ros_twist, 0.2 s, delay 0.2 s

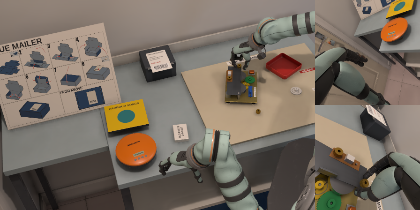R 408 -510 66, -1 0 -100, 100 -7 -1, 12, tips 13 22 105, 13 57 105, 5 37 57. L 392 103 193, 0 0 -100, -100 0 0, 81, tips 13 10 103, 18 -89 104, 3 -89 105. Base. Camera 83 775 1222, 33 -62 -71, -92 -39 -8

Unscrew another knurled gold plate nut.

right_twist: {linear: {x: 0.004, y: -0.001, z: 0.002}, angular: {x: 0.01, y: -0.04, z: -1.99}}
right_gripper: {position: 0.012}
right_thumb: {thumb_x: 0.000, thumb_y: 0.000, thumb_z: 0.000}
right_index: {index_x: 0.000, index_y: 0.000, index_z: 0.000}
right_middle: {middle_x: 0.000, middle_y: -0.001, middle_z: 0.006}
left_twist: {linear: {x: -0.002, y: -0.001, z: 0.001}, angular: {x: 0.00, y: 0.00, z: 0.00}}
left_gripper: {position: 0.081}
left_thumb: {thumb_x: 0.000, thumb_y: 0.000, thumb_z: 0.000}
left_index: {index_x: 0.000, index_y: 0.000, index_z: 0.000}
left_middle: {middle_x: 0.000, middle_y: 0.000, middle_z: 0.000}
cmd_vel: {linear: {x: 0.000, y: 0.000}, angular: {z: 0.00}}
